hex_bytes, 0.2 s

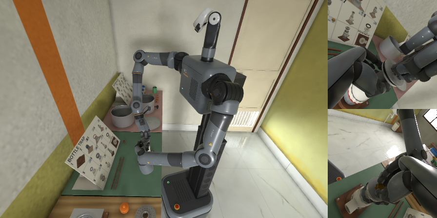R -97 711 743, 0 100 0, 45 0 -89, 14, tips 16 32 123, 25 62 124, 6 62 124, -13 40 59. L -100 766 742, 37 17 92, 92 -20 -33, 13, tips 16 -26 123, 25 -65 125, 6 -45 63, -14 -43 57. Base. Camera 930, 2 54 84, 100 -4 0

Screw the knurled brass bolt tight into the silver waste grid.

7FA8097FF7F57F5D37FFE800800800800800800800800800800800800800800800800800800FFF800800800800800800800800800800800800800800800
